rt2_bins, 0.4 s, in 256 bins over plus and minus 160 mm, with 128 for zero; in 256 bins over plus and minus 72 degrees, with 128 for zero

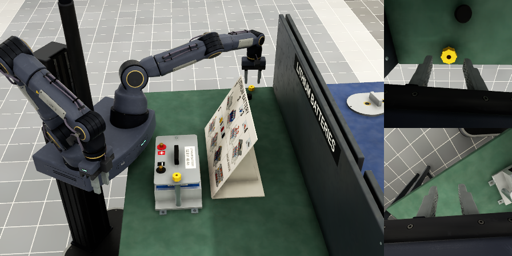R 304 -339 1095, 0 0 -100, -4 100 0, 33. L 372 728 906, -1 -1 -100, -90 -44 1, 50. Base. Camera 1061 -1100 2071, -40 70 -60, 88 47 -3

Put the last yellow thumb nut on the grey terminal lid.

0 128 128 128 128 128 128 178 127 128 103 128 128 128 140 128 128 128
